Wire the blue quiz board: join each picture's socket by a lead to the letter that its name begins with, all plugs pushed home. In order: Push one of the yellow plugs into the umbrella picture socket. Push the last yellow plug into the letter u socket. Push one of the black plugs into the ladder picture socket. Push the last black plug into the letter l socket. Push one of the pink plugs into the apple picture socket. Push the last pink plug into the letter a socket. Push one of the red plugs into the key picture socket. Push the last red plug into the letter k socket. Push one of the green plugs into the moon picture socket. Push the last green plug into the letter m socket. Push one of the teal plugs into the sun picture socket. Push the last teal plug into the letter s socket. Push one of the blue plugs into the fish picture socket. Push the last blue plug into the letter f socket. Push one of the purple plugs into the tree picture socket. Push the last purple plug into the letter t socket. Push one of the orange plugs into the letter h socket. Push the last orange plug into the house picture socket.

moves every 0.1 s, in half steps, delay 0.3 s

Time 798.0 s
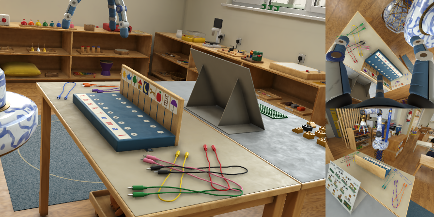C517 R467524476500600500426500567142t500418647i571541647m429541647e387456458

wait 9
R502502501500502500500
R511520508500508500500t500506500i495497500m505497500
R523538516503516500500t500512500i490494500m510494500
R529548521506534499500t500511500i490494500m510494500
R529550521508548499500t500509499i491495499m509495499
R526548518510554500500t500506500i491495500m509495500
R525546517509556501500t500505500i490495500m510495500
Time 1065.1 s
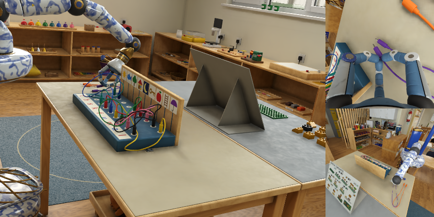C517 R443616685452580464564560548005t500490631i512506632m493502632e408525680

Rt500502499i495497497m505499497
Rt500505497i491495494m508497494
Rt500505497m509497494
Rt500503498i493497495m507499495
Rt500503498i491496494m509498494
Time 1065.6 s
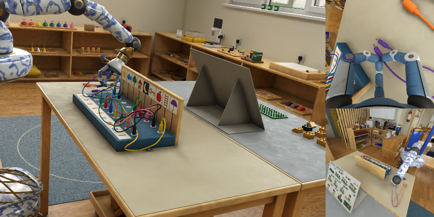C517 R443616685452580464564560548006t500489631i512506632m493502632e408526680

hold
R500498500
R502480497501500498500
R505454489505500496500
R508426481511498491500
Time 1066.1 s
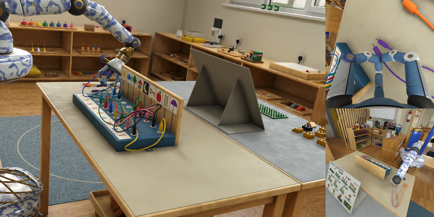C517 R443616685452580464564560548004t500491630i511505632m492501631e408526680

R509406477519496484500
R510394468526496477500e455362460
R513390458530496475500
R519402440533496472500
R524422421535494468500
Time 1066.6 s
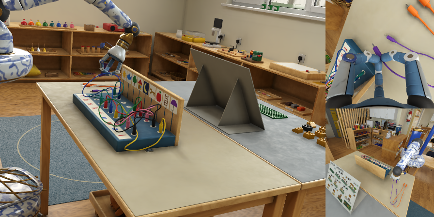C517 R445599681461588472568548556004t500491630i511505632m492501631e404507676

R528448405534494466500
R533468396534494466500
R534484387534492463500
R534494387535492461500t500504498m510497494
R534504387535494461500
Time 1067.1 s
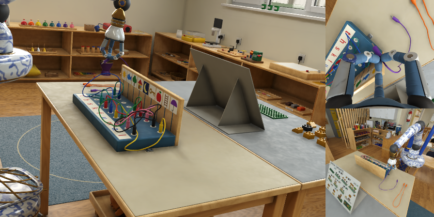C517 R452579661490600502573506568003t500491630i511504632m493501632e389477656

R537514389533494460500i491497495
R543540405531494460500t500504498
R545566424529494462500
R543584450526496467500t500505497i491497494m510496493
R539588473521498471500
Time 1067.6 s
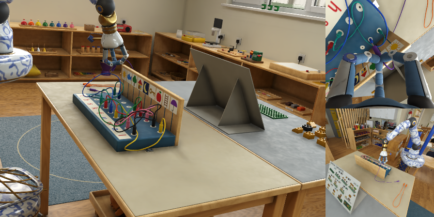C517 R463579632524591532562460567002t500492631i510504632m493502632e384472628

R531576490515498479500
R522558496509500487500
R513534502
R505514503502500497500
hold
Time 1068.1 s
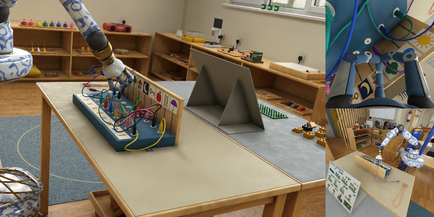C517 R474599622543576549547435559002t500492631i510504632m493502632e390492600

hold
hold
hold
hold
R499500502497496498500
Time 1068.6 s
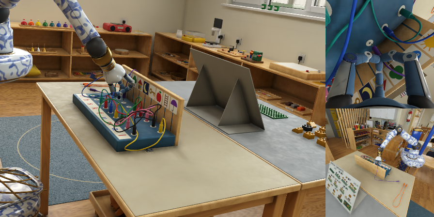C517 R475602622545574550545433558002t500492631i510504632m493502633e391496596

R499502502493490493500
R499502502491486491500
R499504502493488493500
R502506501495492497500
R503506500
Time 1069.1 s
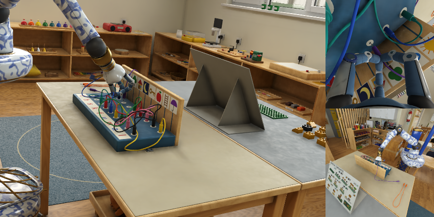C517 R475603623545574550540433563002t500492631i510504632m493502633e391497596

R503506502
R503506502
R500506500m511496493
R498506499
hold
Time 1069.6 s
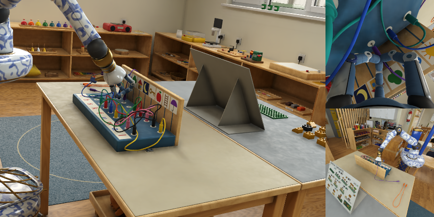C517 R476604623544575550535434567002t500492631i510504632m493502633e391498595

R500504500
hold
hold
R500506500
R500510500
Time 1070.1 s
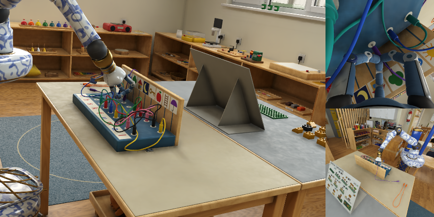C517 R475605623544575550535434567002t500492631i510504632m493503633e392499595

R500514500
R500516500
R500518500
R500520500t500504498
R500518500
R500518500
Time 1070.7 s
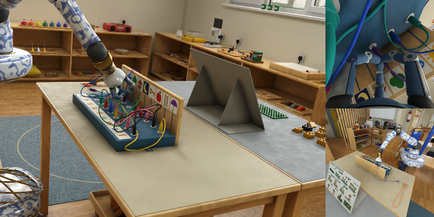C517 R475607623544574550535434567002t500493630i510506632m493504633e392500594

hold
hold
hold
hold
R502502501
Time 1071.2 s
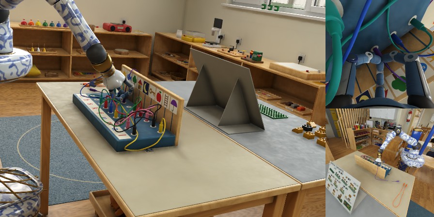C517 R475608623544574550535434567002t500494630i510507632m493505633e392501594

R500496500t500498500i495496496m505496495
R500494500t500491502i502500499m496502498
R498492499t500487502i507504501m490506500
R496486495t500488502i508506501m488508501
R493482493i507505501m491506501
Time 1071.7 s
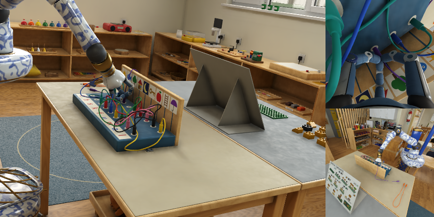C517 R475608623544575550536435567003t500492631i510505632m493503633e392501594

R491474491i503502500m496503500
R488464489502500501500m499501500
R474454491503504507500
R461446499504508515500
R453442521506514529500
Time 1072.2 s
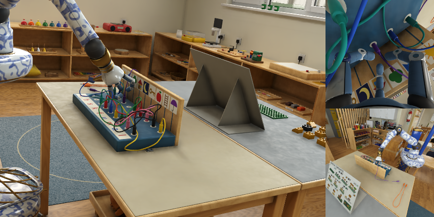C517 R474604621544575550536435567026t500479633i518511632m482511632e390497594

R450448543509520543500
R453466562507522549500
R463482572506524551500
R469490574503526551500
R472494573500526552500
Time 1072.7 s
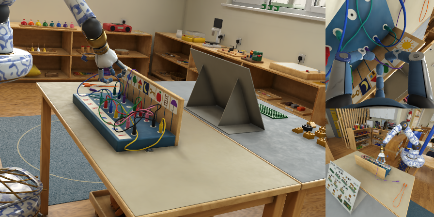C517 R462589626532581549559443557027t500479633i518511632m482511633e385482605

R475496573497528549500
R476498571495528548500
R476498571492528549500
R477500570489528546500
R477502570487528545500
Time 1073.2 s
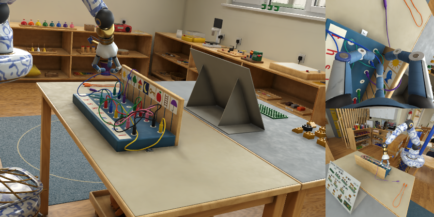C517 R453587646504589545590478537027t500479633i518511632m482511633e389477625

R476506569485528546500
R477512567481528543500
R478522568480528542500
R481540560478528541500
R484558550475528541500
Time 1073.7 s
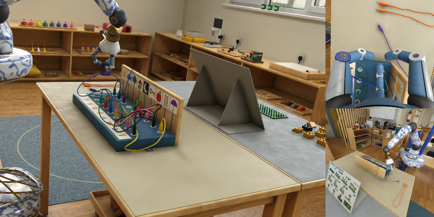C517 R445588664476590537597522511027t500479633i518511632m482511633e395481642

R486572537475526539500
R489580529476524534500
R492572521481516523500
R492556514488508513500
R495530507
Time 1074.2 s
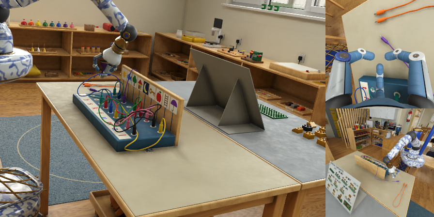C517 R440602678450583527580555478027t500479633i518511632m482511633e406497656

R499508502500502500500
R500500500
hold
hold
hold
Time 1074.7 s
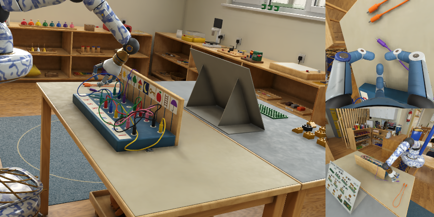C517 R438612680444579524573561469027t500479633i518511632m482511633e411510660

hold
R493508510
R485520521498496499500
R483526527498494499500
R484530526
R486530517501498498500
R489530509
